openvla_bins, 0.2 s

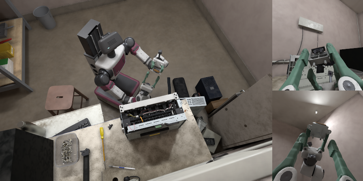R 116 -99 1157, 37 -77 -52, 91 40 5, 62. L 141 -150 1118, -15 46 -88, -91 -41 -5, 48. Camera 1216, -3 -42 -90

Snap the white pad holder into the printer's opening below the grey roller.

128 133 137 128 128 128 158 129 133 138 128 128 128 97
